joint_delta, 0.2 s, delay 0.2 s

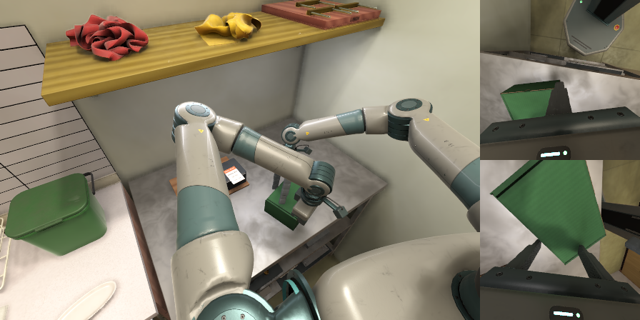R joints 88 15 -112 83 -65 66 -29, 561 1 81, -33 19 -93, -94 2 34, 96. L joints 94 10 -109 129 73 -73 -18, 398 -32 136, 10 -7 -99, -63 76 -12, 0. Torso joints 843. Base. Camera 50 233 809, 71 -10 -70, -15 -99 -1

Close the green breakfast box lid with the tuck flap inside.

R498499496502491493504499 L509688474598417546431500
